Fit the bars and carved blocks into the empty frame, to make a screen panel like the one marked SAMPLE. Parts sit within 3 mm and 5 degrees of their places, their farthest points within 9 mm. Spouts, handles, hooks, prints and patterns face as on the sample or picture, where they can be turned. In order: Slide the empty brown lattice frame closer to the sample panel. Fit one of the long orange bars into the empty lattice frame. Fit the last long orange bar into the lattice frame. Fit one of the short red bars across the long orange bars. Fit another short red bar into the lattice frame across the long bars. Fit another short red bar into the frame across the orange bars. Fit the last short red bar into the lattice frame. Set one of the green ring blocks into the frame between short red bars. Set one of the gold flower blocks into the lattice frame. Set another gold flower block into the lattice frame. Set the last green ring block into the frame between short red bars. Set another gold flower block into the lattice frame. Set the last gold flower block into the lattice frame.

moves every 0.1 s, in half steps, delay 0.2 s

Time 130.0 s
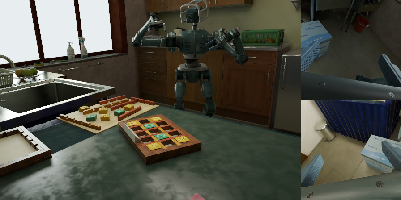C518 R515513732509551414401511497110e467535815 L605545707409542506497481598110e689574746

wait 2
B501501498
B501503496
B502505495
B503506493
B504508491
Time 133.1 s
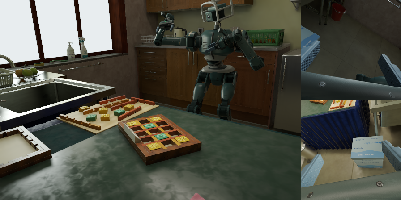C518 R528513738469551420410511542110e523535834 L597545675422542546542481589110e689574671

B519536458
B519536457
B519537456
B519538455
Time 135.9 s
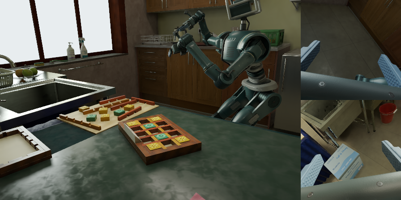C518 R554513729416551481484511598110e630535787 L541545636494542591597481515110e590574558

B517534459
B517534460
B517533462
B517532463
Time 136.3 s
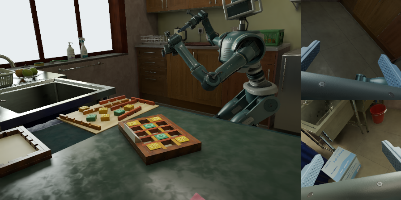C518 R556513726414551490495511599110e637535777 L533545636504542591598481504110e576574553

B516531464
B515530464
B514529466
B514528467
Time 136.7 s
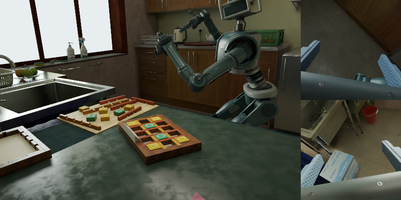C518 R558513723414551500506511599110e644535765 L524545636514542590598481493110e557574549

B514527469
B513526470
B512525471
B512523472
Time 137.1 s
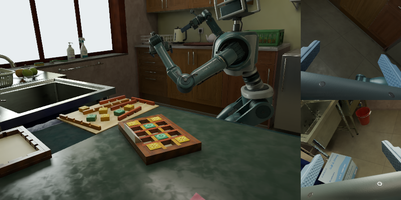C518 R559513720414551509517511598110e651535751 L517545637524542587597481483110e538574547

B511522474
B510521476
B510520477
B510518478
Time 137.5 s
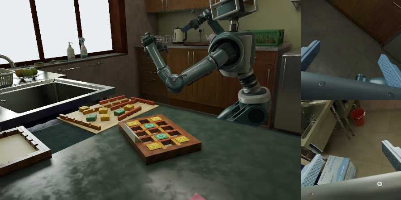C518 R560513719415551515524511596110e653535743 L512545639530542586595481476110e528574548

B509517480
B507516482
B506514484
B506513485
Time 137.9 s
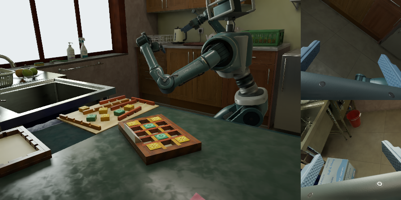C518 R561513717416551521530511595110e655535735 L507545640536542583593481470110e517574548

B506512486
B505510488
B504508490
B503507492
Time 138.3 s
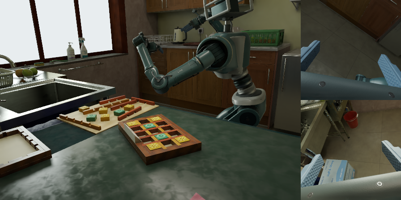C518 R561513715417551524534511593110e656535729 L504545641539542582592481466110e509574549

B503506494
B502504495
B501503497
hold
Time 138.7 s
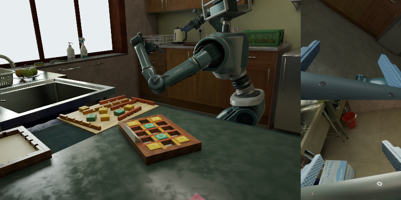C518 R561513715418551526536511592110e657535726 L503545642541542581591481464110e505574550

hold
hold
hold
L496502500498498501500
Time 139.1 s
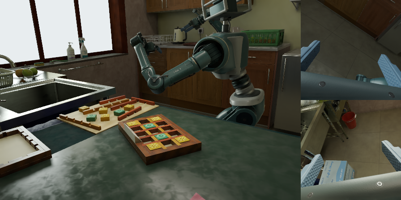C518 R561513715418551527537511592110e657535725 L502545642541542581591481463110e505574550

L479508499493492499500
L454518498486482498500e489476483
L424526490478470500500e484460468
L393534476470458501500e484450461
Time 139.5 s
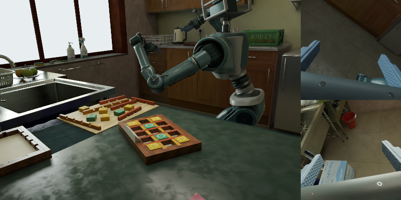C518 R561513715418551527537511592110e657535725 L498547642536546581593479470110e504572548

L361538456465446501500e485440454
L332538424464432500500e487428442
L308532379465420501500e496426431
L295520328466408503500e505424424
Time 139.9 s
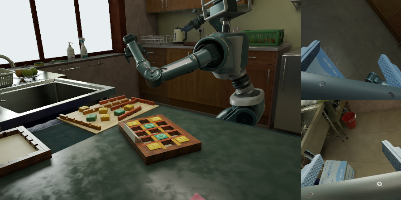C518 R561513715418551527537511592110e657535725 L474554635510564576597477506110e501563542

L295506275470398506500e515422417
L311492220473392509500e528426411
L343484176479390508500e537436411
Re501498497 L388482150486390509500e545448418
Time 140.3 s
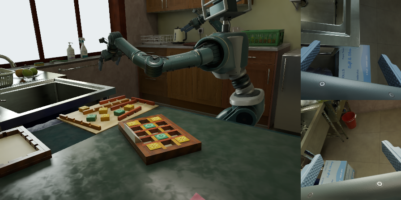C518 R561513715418551527537511592110e657535725 L430558595463579548568488572110e501547526

L438486146490394507500e549460427
L486494154492400506500e547472437
Re495504503 L528504177495408507500e549484441
L557514215496420506500e546494449
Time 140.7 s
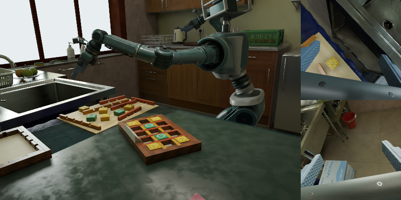C518 R561513715418551527537511592110e657534725 L408555521439579499496499600110e510535508

L575520259497432504500e538500459
L576520312498446501500e531502472
L566518366498460501500e524506477
L543512419498474501500e514506487
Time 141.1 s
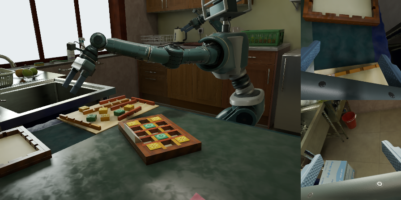C518 R561513715418551527537511592110e657535725 L422558459449577462440499580110e521533496

L520506464498488501500e508500494
L505502491
hold
hold
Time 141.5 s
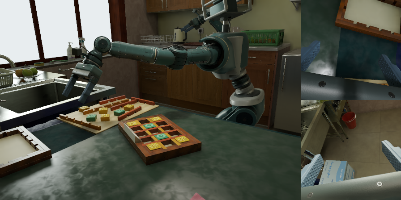C518 R561513715418551527537511592110e657535725 L427560447453577456431499572110e523534494

B500501500
B502504499
B505511498
B508519497
B511525495
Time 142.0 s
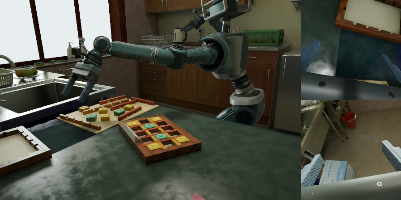C518 R560513714418551527537511592110e656535724 L425559447453576456431500572110e521534493

B513529494
B514532494
B514533494
B514532494
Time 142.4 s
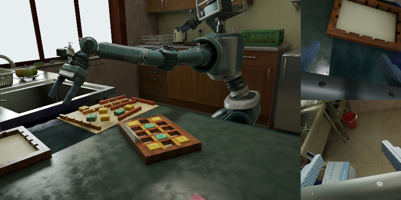C518 R551513706418551528539511592110e647535715 L412560442452576457432500574110e509534486

B513529494
B511525495
B508519496
B506512498
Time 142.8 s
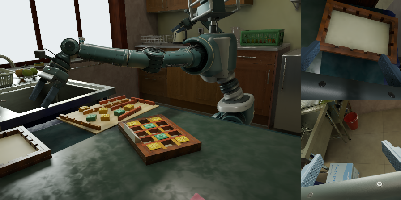C518 R542513699419551529540511591110e640535708 L399560437452577457433500575110e499534481

B503505499
hold
hold
hold
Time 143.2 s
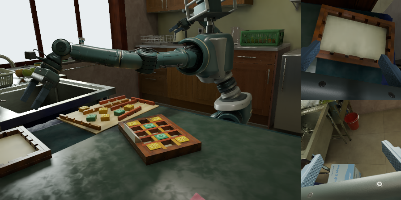C518 R539513697419551530541511591110e635535704 L394560436452577458434500575110e492534478

hold
hold
L499514494498500501500
L497534484496500502500
L492556475494498505500
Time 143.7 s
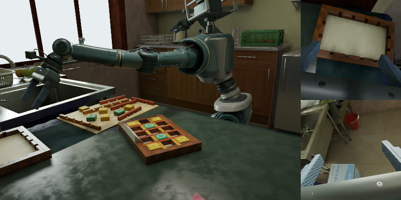C518 R539513697419551530541511591110e635535704 L395560436451576458434500575110e493534478

L491568469490498507500
L492574464490498507500
L491572467493498508500
L492556475494500505500
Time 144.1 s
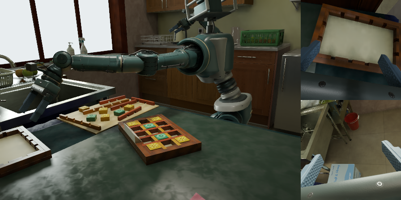C518 R539513697419551530541511591110e635535704 L393573430449572453433502574110e493538477

L495538485495500503500
L498518492
hold
hold
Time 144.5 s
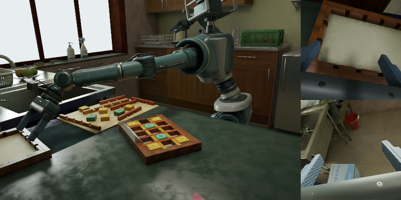C518 R539513697419551530541511591110e635535704 L392583425447568450432502574110e491540479

hold
L498514501499500503500
L496528500498500505500
L497534499497500504500
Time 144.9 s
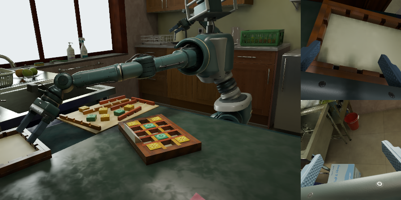C518 R539513697419551530541511591110e635535704 L392584425447568449432502574110e491540479

L498532501497500504500
L501528502
L504522500500502500500
L510518497501502497500
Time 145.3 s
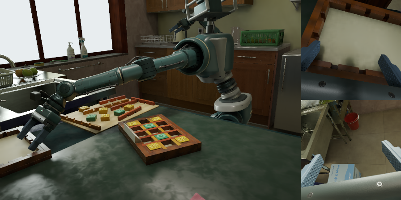C518 R539513697419551530541511591110e635535704 L391591425445565448432501574110e491542479

L513516496503502496500
L515516495503502496500
L520522495503502496500
L526526490504502494500
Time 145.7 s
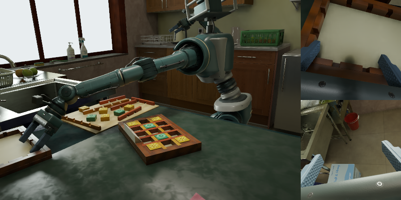C518 R539513697419551530541511591110e635535704 L392594425444566450434501575110e491543479

L530530488507502492500
L537530484506504490500
L542530482508504489500
L549530476510506489500
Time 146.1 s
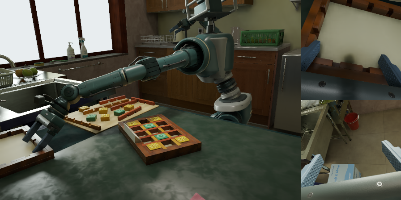C518 R540513698419551530541512591110e636535704 L395594425444568452436501577110e494542476

L551528473509506487500
L554526469509504487500
L556526469510504489500
L559524465508506489500
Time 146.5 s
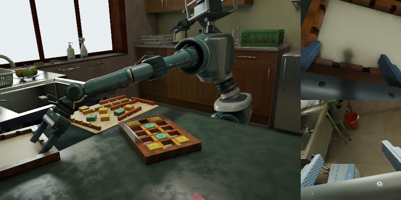C518 R540513698419551530541512591110e635535704 L403594422445573460441501581110e502540470

L560524462508506489500
L562522459507506492500
L566522457505506493500e544500476
L569520454505506493500e545502478
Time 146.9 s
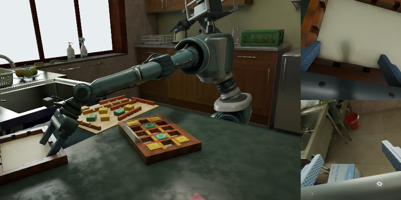C518 R540513698419551530541512591110e635535704 L411595418446577466447501585109e507539467

L569520454505506493500e541502480
L570520453504506494500e540502483
L571518454505506493500e539508490
L574518455505506493500
